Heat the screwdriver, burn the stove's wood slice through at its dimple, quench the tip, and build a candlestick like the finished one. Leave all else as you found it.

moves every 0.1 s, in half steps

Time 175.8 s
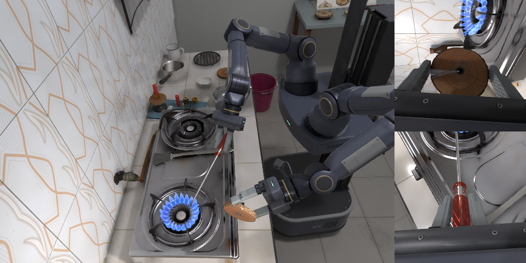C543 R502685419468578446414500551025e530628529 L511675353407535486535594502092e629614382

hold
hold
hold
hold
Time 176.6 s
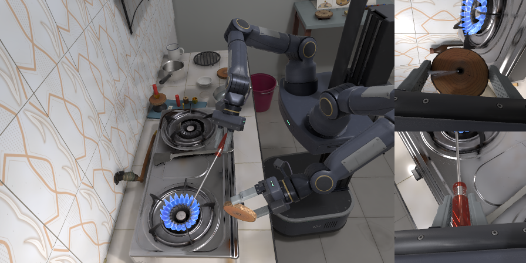C543 R502685419468578446414500551025e530628529 L511675353407535486535594502092e629614382

hold
hold
hold
hold
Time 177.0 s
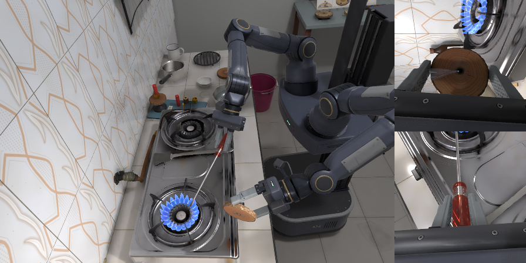C543 R502685419468578446414500551025e530628529 L511675353407535486535594502092e629614382

hold
hold
hold
hold
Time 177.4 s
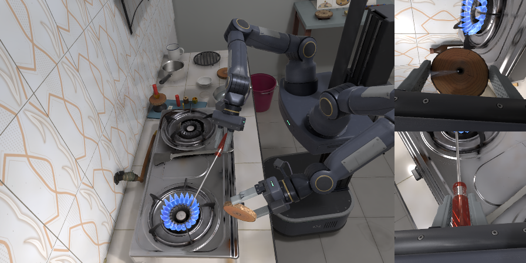C543 R502685419468578446414500551025e530628529 L511675353407535486535594502092e629614382

hold
hold
hold
hold
